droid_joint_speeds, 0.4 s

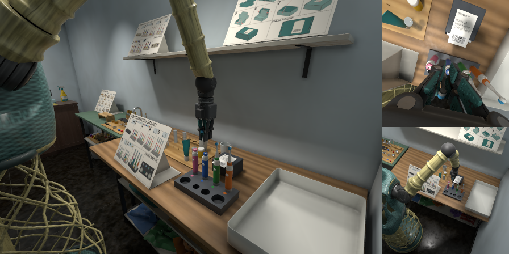R joints 141 29 -15 112 -28 -25 0, 613 -509 1039, 0 1 -100, -7 -100 -1, 11. Torso joints 812. Base. Camera 7 -945 1335, 72 62 -32, 65 -76 -2

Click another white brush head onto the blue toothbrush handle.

[0.03, 0.05, -0.05, 0.00, -0.02, 0.00, -0.05, 1.00, 0.000, 0.000, 0.000, 0.000]
